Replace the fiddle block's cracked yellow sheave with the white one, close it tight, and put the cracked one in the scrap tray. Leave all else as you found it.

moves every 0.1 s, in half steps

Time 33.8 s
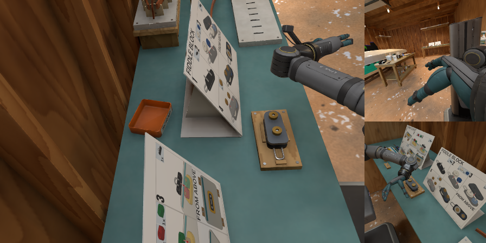C549 R590631429533548581594473477081t513490603i518589604m503590605e600612336

R501500502
B499495501
B497483504
B495466508
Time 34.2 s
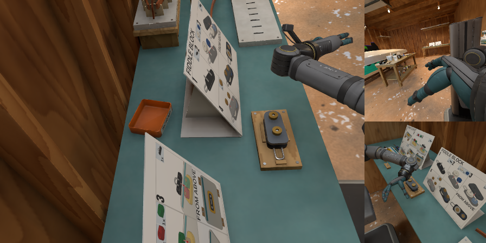C549 R591631432533547582594473478081t513490603i518589604m503590605e601612338

B493452512
B492445514
B492445514
B493452512
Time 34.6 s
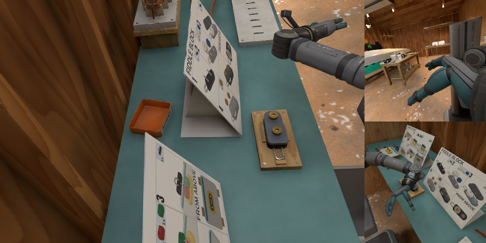C549 R593631449530548583595473481081t513490603i518589604m503590605e606612356

B495464509
B497481505
hold
hold
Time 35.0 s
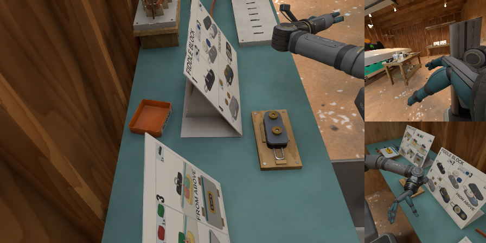C549 R594632457529548583595473482081t513490603i518589604m503590605e609612364

hold
hold
hold
Rm500497500
Ri498500500m500480498
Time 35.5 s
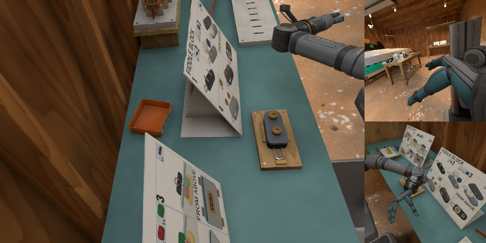C549 R594631457529548583595473482081t513490603i518589604m503589605e609612364

Ri496500500m501457483
Ri495500500m502453463
Rm501469463
Rm501488476
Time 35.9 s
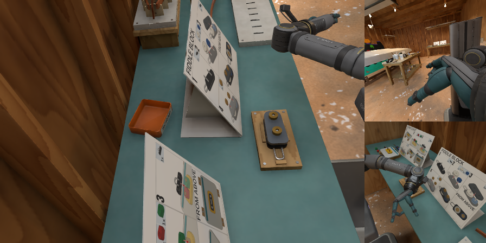C549 R594631457529548583595473482063t513490603i514589604m504542581e609612364

hold
Rm500499495
hold
R498498500
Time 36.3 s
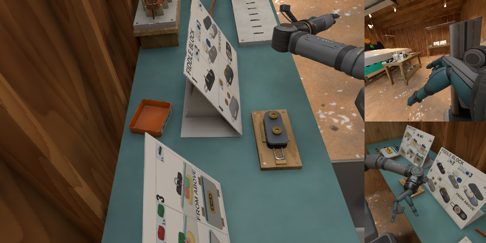C549 R594631457529548583595473482060t513490603i513587604m505537564e609612364

R498494499500498502500
R495488495499496504500
R491478490500492506500
R488470485500488508500
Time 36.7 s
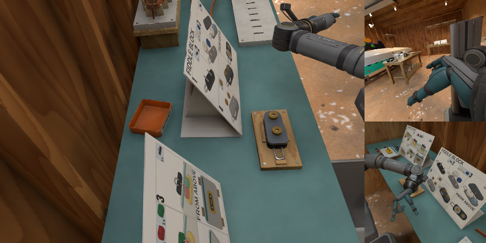C549 R593630456527548584596475484060t513490603i513587604m505537563e610611363

R486460479499484513500
R485452473500482515500
R484444469498480517500
R483436465497476519500
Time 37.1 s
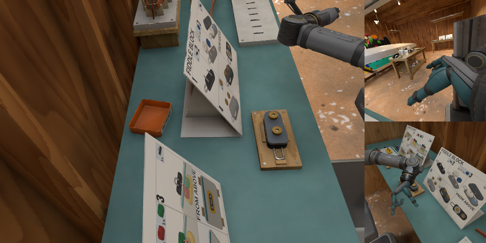C549 R591623452515550585598482493060t513490603i513587604m505537563e615607360

R484430463495472522500
R488426460494470524500
R491424457494468524500
R495424456492464527500
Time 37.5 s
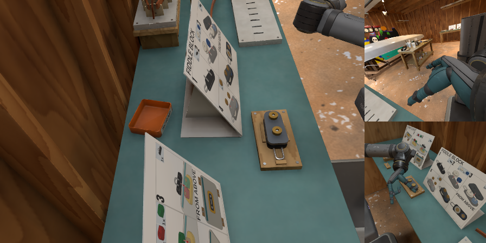C549 R588612446495553585599495509060t513490603i513587604m505537563e626600356

R497424457490462527500
R500426461487460528500
R504428466484458527500e603454507
R507434471482456527500e606452520
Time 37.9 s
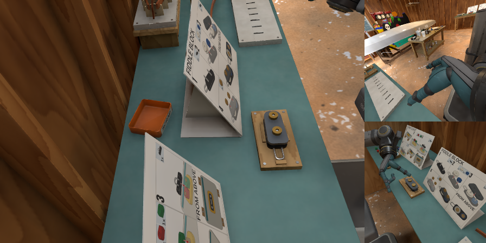C549 R587602439473555579596509527060t513490603i513587604m505537563e641594354

R509440479480456526500e609450532
R507450488477454522500e604452546
R503460495474454521500e597454558
R497474505471454518500e590456570
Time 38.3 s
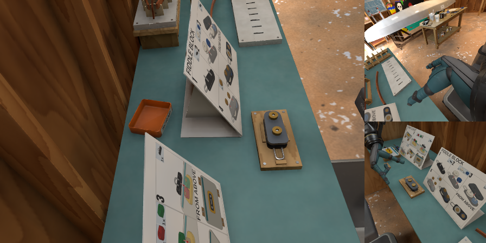C549 R587593435447558563584525547060t513490603i513587604m505537563e658587360

R490488511470454514500e580458581
R481502515469454510500e569460592
R471518518468452506500e554462600
R461536518468452502500e539466604
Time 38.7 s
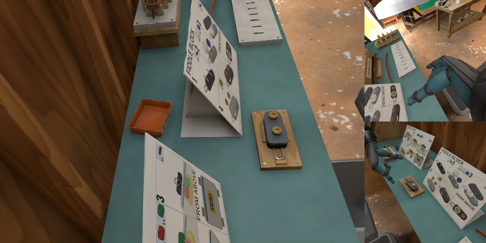C549 R586590435430561538568540561060t513490603i513587604m505537563e670580374

R450552515468452496500e520468604
R440566507471454491500e502472605
R434580498474454486500e484476599
R429592489477454481500e470480592
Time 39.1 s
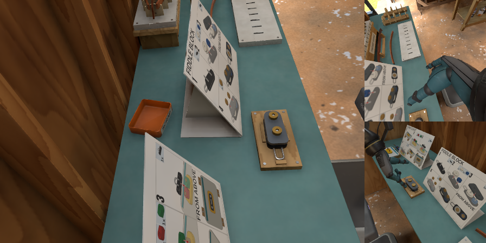C549 R577600436426567505551551570060t513490603i513587604m505537563e671575390

R426602478480454478500e456484579
R428610467486456477500e443488568
R431614458491456473500e435492552
R438616450497456474500e431494536
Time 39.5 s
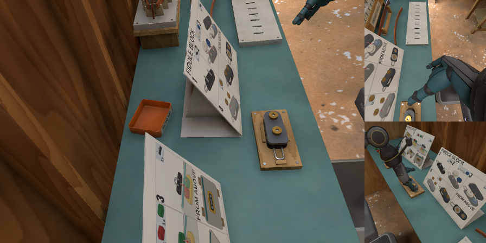C549 R566617431437575481539552576060t513490603i513587604m505537563e663573402

R444614444503456472500e426496519
R451608438508458473500e426500502
R459602436512458474500e429502487
R467592436516458475500
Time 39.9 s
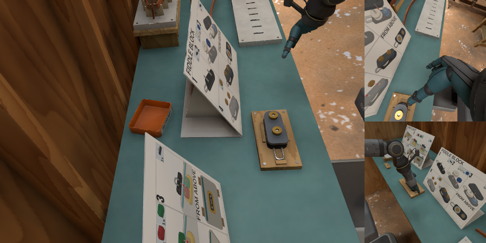C549 R559633423452583471530546584060t513490603i513587604m505537563e652573404

R474582439521458478500
R478568439524460481500e453508452
R481556443528460487500e465510443
R481540443531460490500e474512432
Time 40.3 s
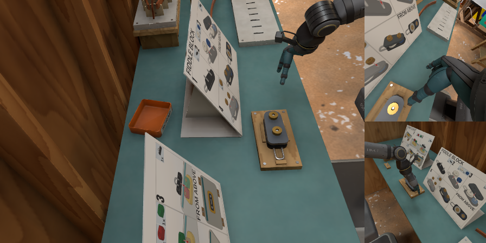C549 R555647413471592473513532594060t513490603i513587604m505537563e643574398

R485528442533462494500e485512425
R487516441532468496500e495514423
R492510438529478501500e504518418
R495504433529490507500e513522412
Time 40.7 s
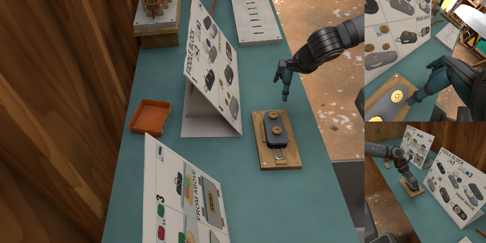C549 R554651405477596483497517599060t513490603i513587604m505537563e642576386

R502502427527502516500e523530403
R507498422522512523500e532536399
R513494420520520530500e542542398
R516490424515524533500e546546406
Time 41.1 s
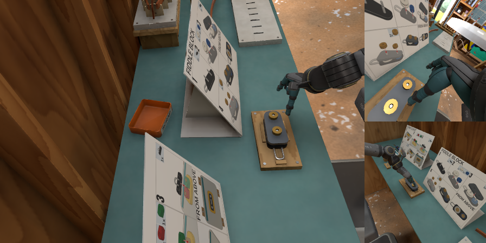C549 R554651394470595497497503600060t513490603i513587604m505537563e646581371

R519488429511526536500e551548417
R521488435507524537500e552548427
R522488441506522538500
R522486447505520536500
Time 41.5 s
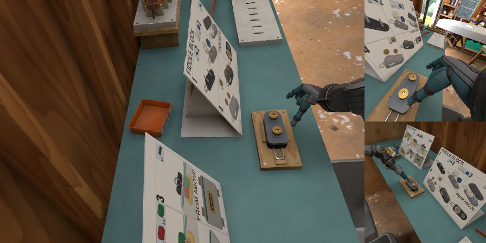C549 R556649382450586509512497599060t513490603i513587604m505537563e654588358

R519486454502516532500
R517486461501514529500
R514488467500510525500
R513490476501508520500e529528478
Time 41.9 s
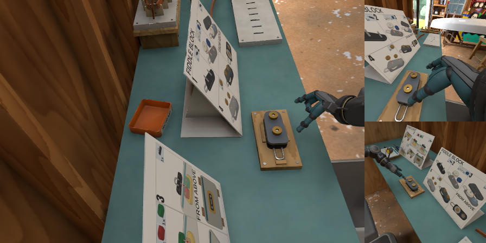C549 R559646375437576514520498598060t513490603i513587604m505537563e660593353

R510492483500506515500e523524484
R506494490e515516488
R503498495499502504500e507508494
hold
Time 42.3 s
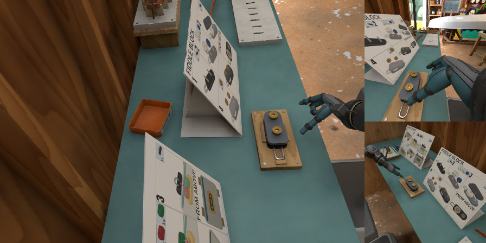C549 R560645372433572516523500597060t513490603i513587604m505537563e663596351

hold
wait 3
R497498503
R497498505
hold
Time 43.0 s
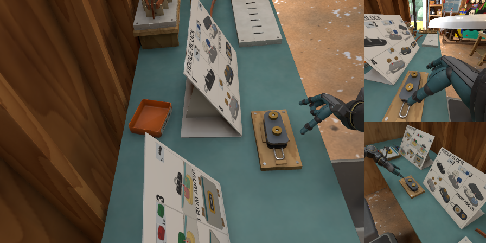C549 R560645372432572516523500597060t513490603i513587604m505537563e663596351

hold
R499500502
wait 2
R491510504501500504500t500505501i500494501
R481520507502502510500t500511501i500489501
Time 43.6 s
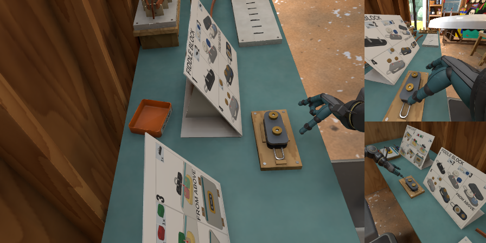C549 R560646373432571516523500597056t513492604i513583606m505537563e663597351

R474530511503504514500t500512501i500488500
R470534512504504516500t500513500
R470536512504504516500t500512500i500493499
R468536512504504516500t500512500
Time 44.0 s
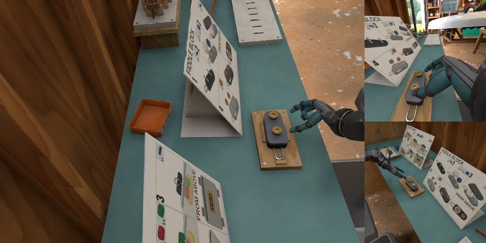C549 R555651374427565520525499597034t513507605i513572605m505537563e660602346

R468536512502504516500t500505500i500494500
R468536510502504516500t500503500i500495500
R471534509502502514500t500502500i500495500e482556471
R474530511503502514500t501512499i501487499m500500499
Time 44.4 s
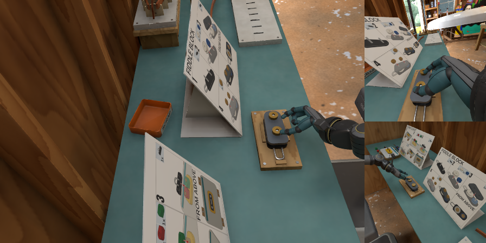C549 R550656376422559522527500596026t513513605i513565605m505537563e657609342

R481520507t500501500i500498500
Rt501511498i501489498
R495504503t499496500i499505500
Rm500500501
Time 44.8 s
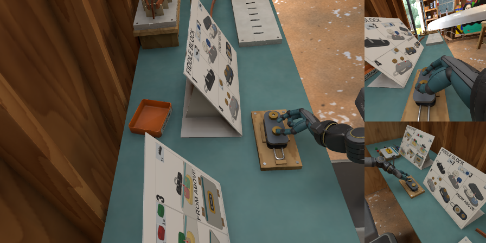C549 R548658376420556523527500596017t513519604i513560605m505537562e655614340

Ri499507501
hold
hold
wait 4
R500512502e500518494
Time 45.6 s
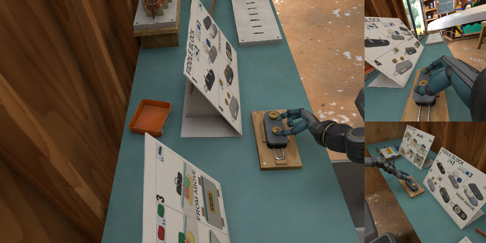C549 R548658376420556523527500596024t512514604i512565605m505537563e655614340

R501526504500498500500e508528490
R501536504e503534489
R499538504e498530490
R499528504
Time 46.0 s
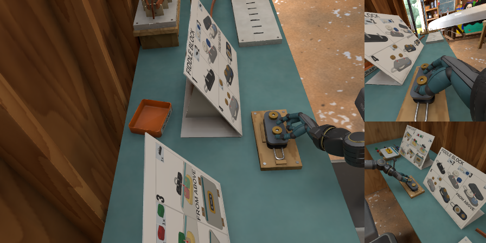C549 R548664376420556522527500596024t512514604i512565605m505537563e656619338

hold
hold
hold
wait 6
Rt500506500i500495500
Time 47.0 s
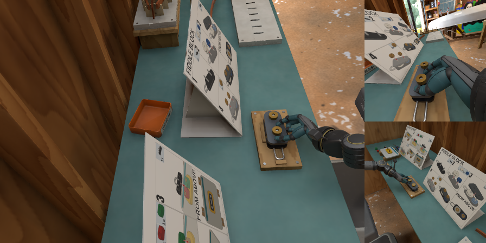C549 R549665377420556522527500596024t512514604i512565605m505537563e656620338

hold
Ri500495500
Rt500504500i500495500
Rt500504500i500495500
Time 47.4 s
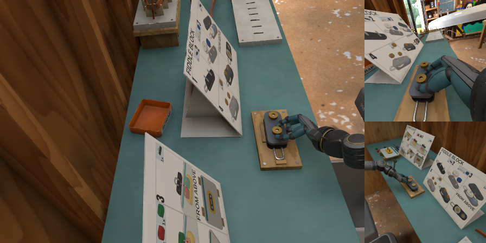C549 R549665377420556522527500596016t513520604i513560605m505537563e656620338

Ri500495500
Rt500504500i500499500
Rt502517495i503482494m500500499
Rt504535483i506464481m500500497
Rt508547467i511454464
Ri510455465m500500497
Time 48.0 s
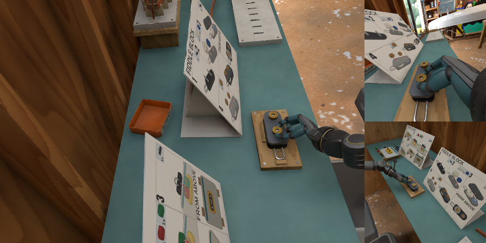C549 R548665377420556522527500596009t513525604i514556605m505537560e656620338

R498500500t508546467i510454464m500500497
Rt508544469
R501500504500492500500t507542470i511451464m500500497
R501500506500486500500
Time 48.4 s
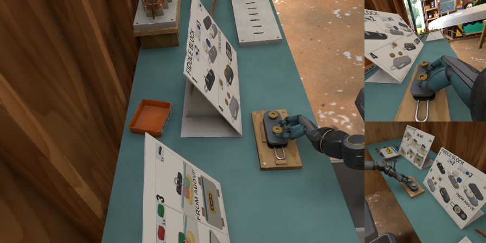C549 R548665376420556522526500596008t513528603i513559604m505537558e656620338

R502498508500478500500
R500498508498476500500m500500498
R500498508498476500500
R500500508500476500500
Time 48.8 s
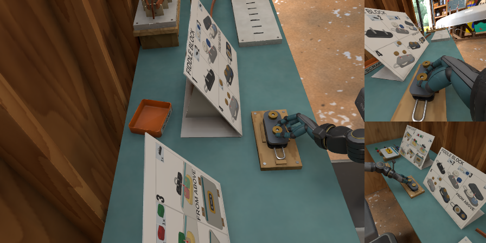C549 R548665376418556512515500599008t513527603i512559604m505537555e659618338

R500500506500476500500m500501498
R500500506500478500500
hold
hold
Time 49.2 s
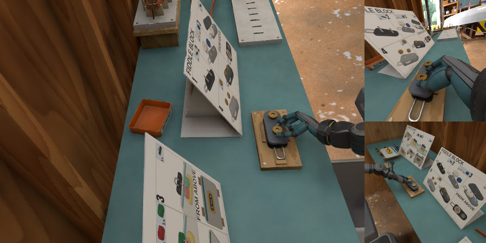C549 R548665377417556503504500600009t515527603i512558604m505538553e661616339

hold
hold
R499500504498488500500
R499500504498480500500
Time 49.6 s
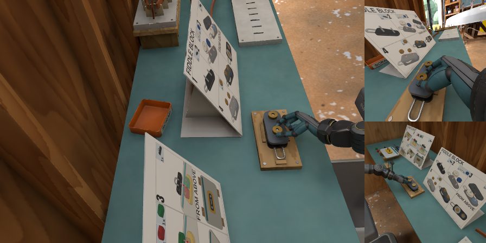C549 R549665377417556501501500600009t515527603i512558604m505538553e662616339

R500498506498474500500
R498498507500472500500
R498498507500472500500
R498500507500470500500
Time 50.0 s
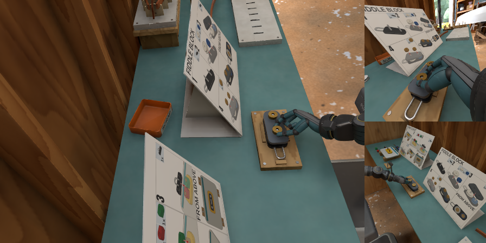C549 R549665377418556490487500599009t515527603i512558604m505538553e663613341

R498500507498470500500
R498500507498472500500
R497500505498480500500
R497500505500488500500
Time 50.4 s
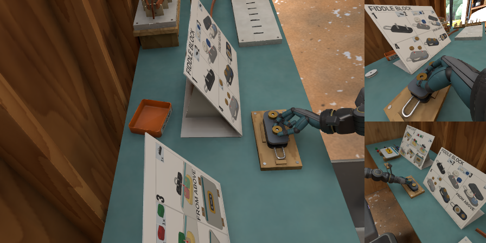C549 R549665377420555479474500597009t514527603i512558604m505538553e663610342

hold
hold
hold
Rt502536479i508460478
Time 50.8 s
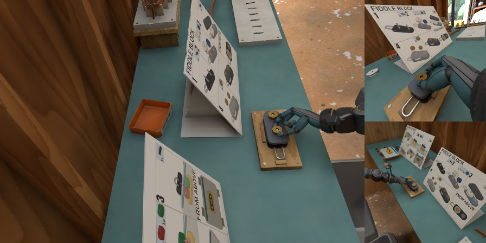C549 R549665377420556478473499596009t514527603i512558604m505538553e663610342

Rt500514495i502484496
Rt500499500i500501500
Ri500502500
Rt501500500i500503500
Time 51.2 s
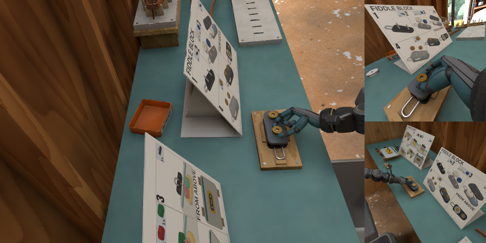C549 R548665377420556478473500596013t513523604i512560604m505538553e663610342

Rt501500499i500502500
Rt501495499i500506500m500500501
Rt500489500i500508501m500499504
Rt499489501i500506501m500498506
Rt499494501i500502501m500499506
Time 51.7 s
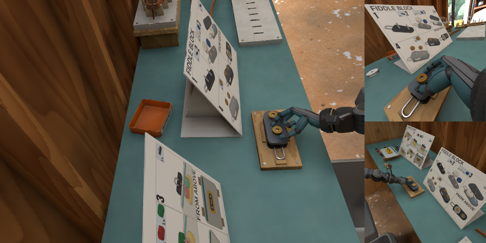C549 R548665377420556477473500596025t514515604i512567605m505537556e663610342

Ri500498501m500500505
Rt500501500i501497500m500500504
hold
hold
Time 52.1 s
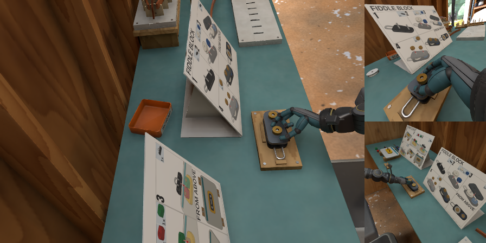C549 R548665377420556477473500596024t513514604i513565605m505536562e663610342

R499480504500504498500
R499462511500510498500
R499460527500530500500
R499472544500550500500
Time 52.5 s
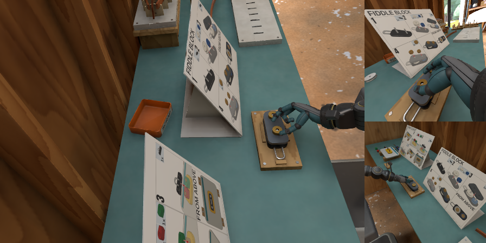C549 R548660379419556484480500598024t513514604i513565605m505536562e663607343

R499486554500566500500
R500496558498572500500e456536480
R501510551500564500500
R499522544500552500500
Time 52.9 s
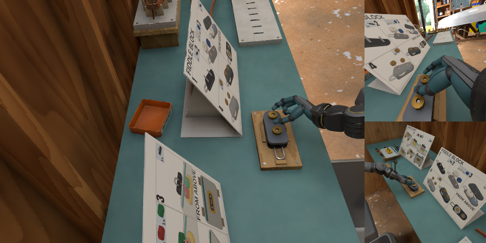C549 R548660388418556510512500599024t513514604i513565605m505536562e658613341

R499532529500534500500
R498534517
R500528508
R499516504
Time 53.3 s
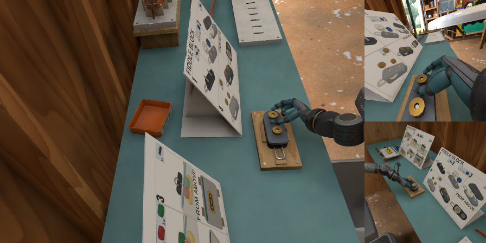C549 R548665391420556522527500596024t513514604i513565605m505536562e653617339

hold
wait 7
R500498502
R502496500
hold
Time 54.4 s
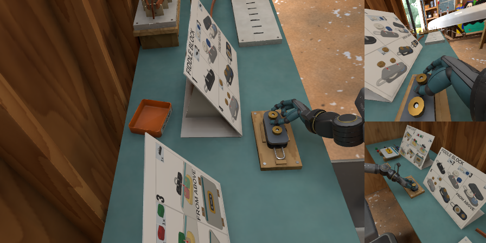C549 R549665391420556522527500596024t513514604i513565605m505536562e653618339

hold
R500500502500498500500
hold
hold
hold
